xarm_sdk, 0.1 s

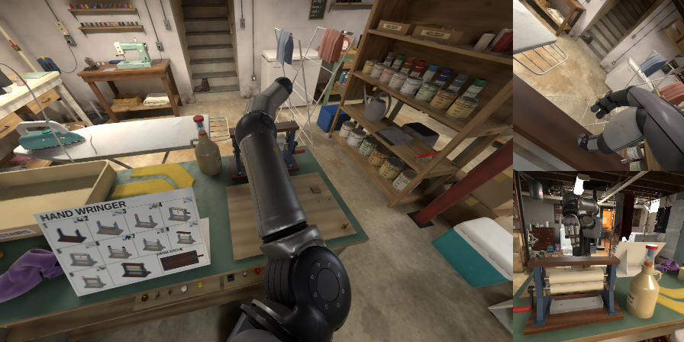R 461 -684 305, 16 -4 -99, 64 -75 14, 36, tips 12 14 105, 20 63 105, 5 63 105, -8 34 55. Base. Head -56 46. Camera 96 -70 681, 39 -58 -72, -83 -56 0
arm.set_servo_cartesian([460.7, -683.6, 304.6, 172.1, -5.1, 41.2])
arm.set_gripper_position(377)
arm.move_thumb(12.2, 14.4, 104.7)
arm.move_index(19.9, 62.9, 105.4)
arm.move_middle(5.4, 62.6, 105.4)
arm.move_ring(-8.3, 33.9, 55.4)
base.move(0.0, 0.0, 0.0)
head.move(-55.8, 45.6)

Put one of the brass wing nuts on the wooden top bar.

arm.set_servo_cartesian([455.3, -695.3, 308.7, 168.3, -10.4, 35.2])
arm.set_gripper_position(335)
arm.move_thumb(12.2, 17.4, 104.7)
arm.move_index(19.9, 60.3, 105.4)
arm.move_middle(5.4, 60.4, 105.4)
arm.move_ring(-8.2, 33.9, 55.5)
base.move(0.1, 0.1, 0.0)
